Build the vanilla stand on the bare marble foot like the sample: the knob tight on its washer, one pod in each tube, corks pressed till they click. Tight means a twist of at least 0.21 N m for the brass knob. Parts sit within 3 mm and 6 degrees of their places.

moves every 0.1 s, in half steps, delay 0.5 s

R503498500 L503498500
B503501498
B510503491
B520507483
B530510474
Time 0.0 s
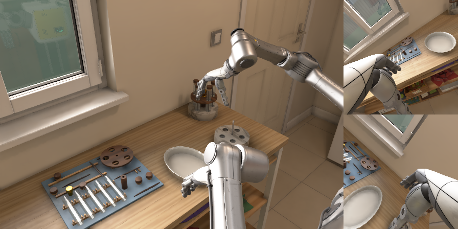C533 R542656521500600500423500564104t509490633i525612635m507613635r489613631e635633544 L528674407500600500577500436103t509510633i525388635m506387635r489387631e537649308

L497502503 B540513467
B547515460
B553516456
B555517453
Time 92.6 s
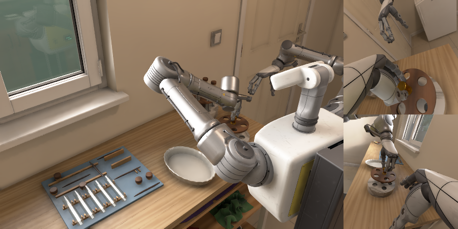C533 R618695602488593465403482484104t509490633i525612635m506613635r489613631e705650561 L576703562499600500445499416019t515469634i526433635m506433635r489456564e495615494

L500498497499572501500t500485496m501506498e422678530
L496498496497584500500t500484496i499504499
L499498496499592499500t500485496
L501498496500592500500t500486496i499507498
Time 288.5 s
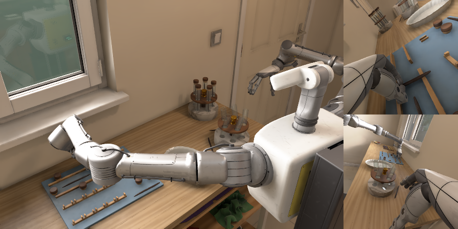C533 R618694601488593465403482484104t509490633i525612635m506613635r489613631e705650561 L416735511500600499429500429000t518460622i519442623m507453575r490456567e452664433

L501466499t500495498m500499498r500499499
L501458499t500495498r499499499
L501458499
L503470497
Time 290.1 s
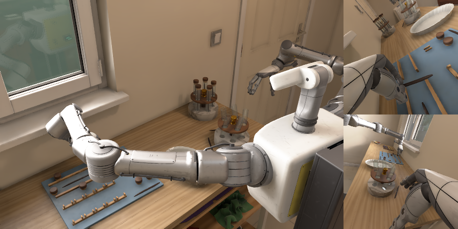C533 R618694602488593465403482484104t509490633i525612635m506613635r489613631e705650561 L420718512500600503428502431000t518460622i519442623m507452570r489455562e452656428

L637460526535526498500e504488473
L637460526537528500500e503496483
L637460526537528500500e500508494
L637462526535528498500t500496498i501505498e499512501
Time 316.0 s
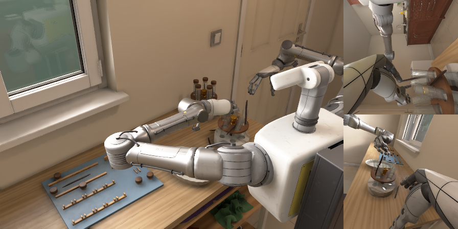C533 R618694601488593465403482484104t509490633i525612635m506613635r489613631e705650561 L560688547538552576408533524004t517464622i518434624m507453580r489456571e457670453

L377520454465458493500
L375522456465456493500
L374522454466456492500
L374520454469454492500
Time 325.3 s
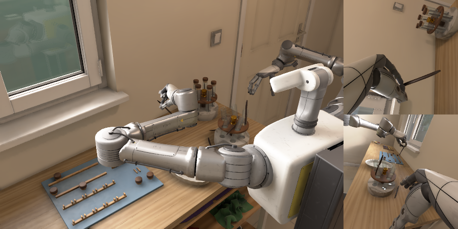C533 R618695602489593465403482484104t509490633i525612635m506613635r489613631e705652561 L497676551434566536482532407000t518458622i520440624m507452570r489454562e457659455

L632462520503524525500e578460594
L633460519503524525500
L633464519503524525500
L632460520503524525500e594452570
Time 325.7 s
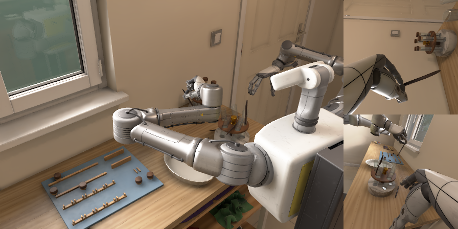C533 R619695602488593465403482484104t509490633i525612635m506613635r489613631e705650561 L528666560430551551458528414000t518458622i520440624m507452570r489454562e468653479

L626464520503524525500e590450557
L620470518503522523500e589458549
L603492515503520520500e577476539
L582516511502516516500
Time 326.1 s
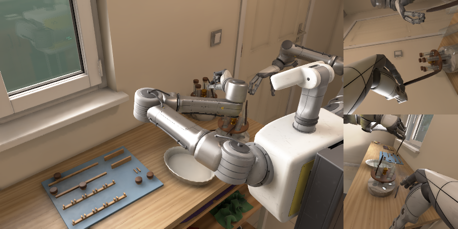C533 R619695602488593465403482484104t509490633i525612635m506613635r489613631e705650561 L555658566431536563440520423000t518458622i520440624m507452570r489454562e486645498

L547540507501510510500
L516550501
L499544499
L496528496
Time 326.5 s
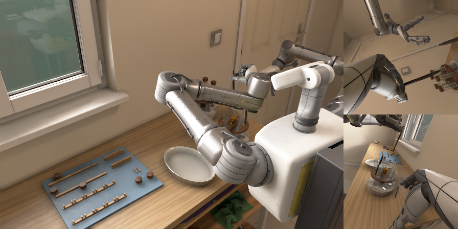C533 R619695602488593465403482484104t509490633i525612635m506613635r489613631e705650561 L577653570435525572428511431000t518458622i520440624m507452570r489454562e505636508

L499512496
hold
hold
hold
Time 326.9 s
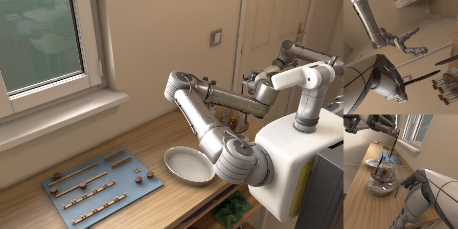C533 R618695602488593465403482484104t509490633i525612635m506613635r489613631e705650561 L583662571437522575425508434000t518458622i520440624m507452570r489454562e510640512

hold
hold
L499498496
L497498494
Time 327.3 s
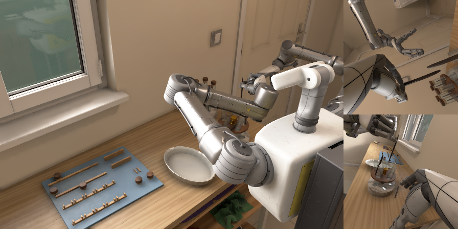C533 R619695602488593465403482484104t509490633i525612635m506613635r489613631e705650561 L583664571437522575425509435000t518458622i520440624m507452570r489454562e510642512

hold
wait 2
L499502496504500501500
L499510493510500501500
L500520492516500504500
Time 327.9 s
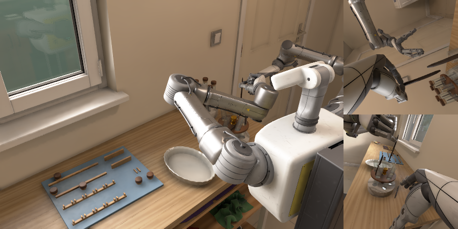C533 R618694602488593465403482484104t509490633i525612635m506613635r489613631e705650561 L583664571437522575425509435000t518458622i520440624m507452570r489454562e509642512

L500528492518500504500e510520507
L500536494
L500542497
L500554497
L500564497e506542506
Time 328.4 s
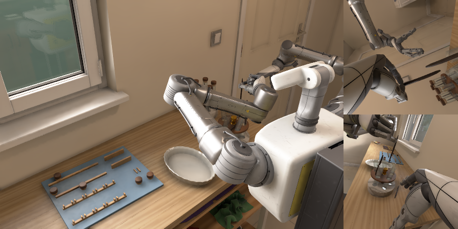C533 R619694602488593465403482484104t509490633i525612635m506613635r489613631e705650561 L583665570437518576425511435000t518458622i520440624m507452570r489454562e510644512

Re494502506 L500568497e509542506
L500564497e510540507
L500550497e507532504
L500532497
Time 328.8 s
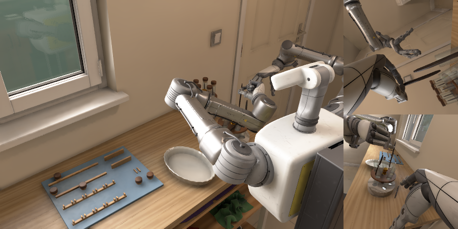C533 R619694602488593465403482484104t509490633i525612635m506613635r489613631e705650561 L583673570437512577425514436000t518458622i520440624m507452570r489454562e511650514

L500512497
hold
hold
hold
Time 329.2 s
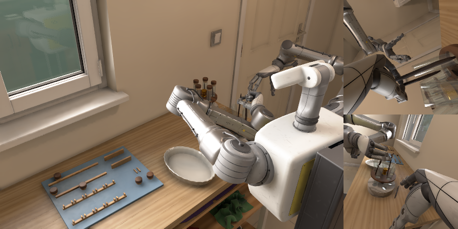C533 R618695602488593465403482484104t509490633i525612635m506613635r489613631e705651561 L583687570437512577425514436000t518458622i520440624m507452570r489454562e513658514

hold
hold
Lt500498499i500503498
Lt500499500i500501500
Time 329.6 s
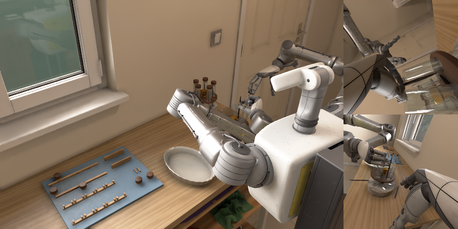C533 R618694602488593465403482484104t509490633i525612635m506613635r489613631e705651561 L583689570437512577425514436000t518458622i520440624m507452570r489454562e513659515

Lt500501500i500499500
hold
Lt500502500i500498500
Lt499505500i499495500m500501504r500501504
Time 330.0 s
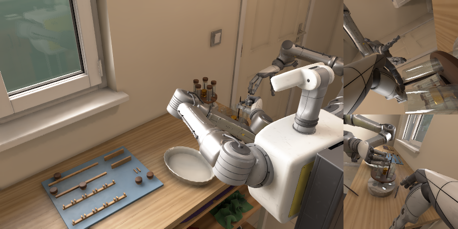C533 R619694602488593465403482484104t509490633i525612635m506613635r489613631e705651561 L583689570437512577425514436000t518458622i520440624m507452570r489454562e513659515

Lm500501507r500501506
Lm500501508r501502507
Lr501501505
hold
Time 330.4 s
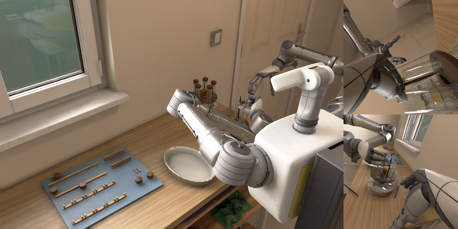C533 R618695602488593465403482484104t509490633i525612635m506613635r489613631e705651561 L583689570437512577425514436000t518459622i519440624m507452570r489454562e513659515

L499496496m499500502r500500502
L499490496
L500490497
hold
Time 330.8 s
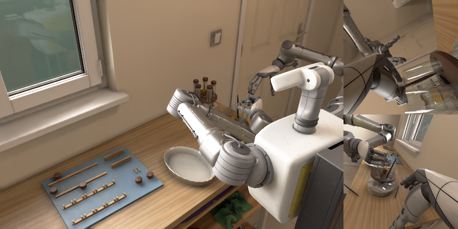C533 R618694602488593465403482484104t509490633i525612635m506613635r489613631e705651561 L583689570437512577425514436003t517464622i519435624m507453577r489456569e513659515

L500496497
hold
hold
hold
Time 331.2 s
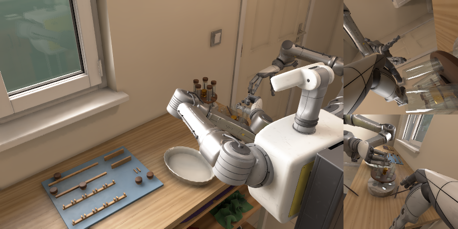C533 R618694602488593465403482484104t509490633i525612635m506613635r489613631e705651561 L583688570437512577425514436003t517464622i519435624m506453579r489456571e513659514

L499474496
L500454497
L500462497
L499484499
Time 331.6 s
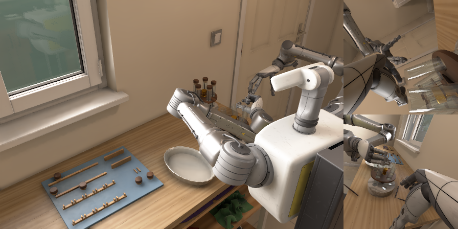C533 R619695602488593465403482484104t509490633i525612635m506613635r489613631e705651561 L583688570437512577425514436003t517464622i519435624m506453579r489456571e513658514

L497496497
hold
hold
Lt499504503i499494504
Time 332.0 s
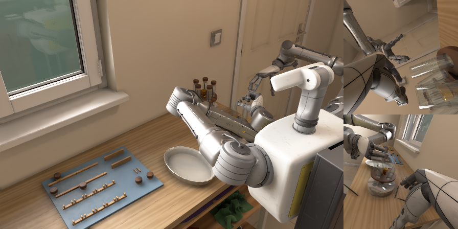C533 R618694602488593465403482484104t509490633i525612635m506613635r489613631e705651561 L583682570437512577425514436003t517464622i519435624m506453579r489456571e512655514

Lt496516510i497480511
Lt493533512i497464511m500500501
Lt493539508i499462505
Lt495531501
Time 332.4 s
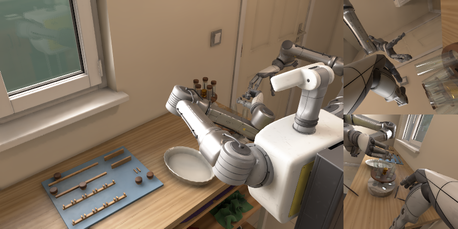C533 R618695602488593465403482484104t509490633i525612635m506613635r489613631e705651561 L583682570437512577425514436003t517464622i519435624m506453579r489456571e512655514

Li501489498
hold
hold
L500488497499498496500t501496500i500501500
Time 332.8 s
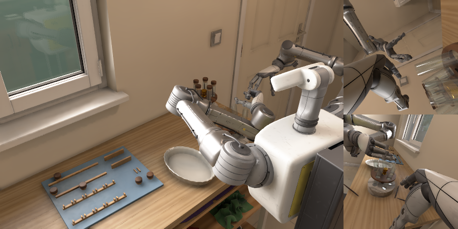C533 R618694602488593465403482484104t509490633i525612635m506613635r489613631e705651561 L583682570437512577425514436052t511494635i515398636m506453580r489456571e512655514

L499480499494498492500t501493501i500505501e497490497
L496478499486496483500t502490501i500508501e487490496
L494482500480494475500t502490501i500510501
L493488501477494469500t502489500i500510500
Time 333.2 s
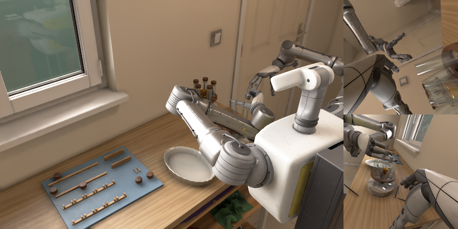C533 R618694602488593465403482484104t509490633i525612635m506613635r489613631e705651561 L583682570437512577425514436073t509510633i516388634m506453580r489456571e512655514

L490496504474492466500t502490500i500510500
L489498506471492463500t502491500i500510500
L490500504471492463500t502491500i500510500e482518493
L490502504471492463500t502490500i500511500
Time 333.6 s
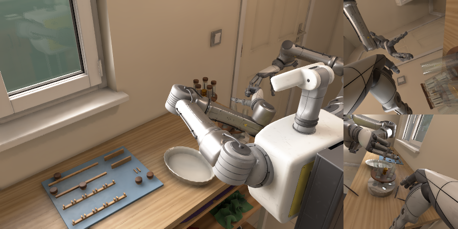C533 R619694602488593465403482484104t509490633i525612635m506613635r489613631e705650561 L583679570437526573428516432058t510500634i516397636m506453580r489456571e510654513

L490500504471492463500t502491500i500511500
L489502506471492463500t502492500i500505500
L487504504471492463500i500505500
L487506504471492463500t500499500i500504500
